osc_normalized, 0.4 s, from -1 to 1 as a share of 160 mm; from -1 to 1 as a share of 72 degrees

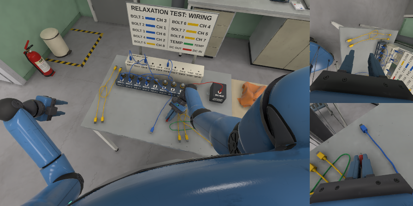R 423 -245 871, -31 70 -64, 92 40 -1, 11. L 556 265 1124, 40 -32 -86, 67 -54 51, 40. Base. Head -21 60. Camera 92 -24 1747, 46 -18 -87, -36 -93 0

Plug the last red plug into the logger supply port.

[0.112, -0.104, 0.301, -0.056, -0.100, -0.007, 1.00, 0.000, 0.000, 0.000, 0.000, 0.000, 0.000, 0.15, 0.000, 0.000, 0.000, 0.000, 0.000]
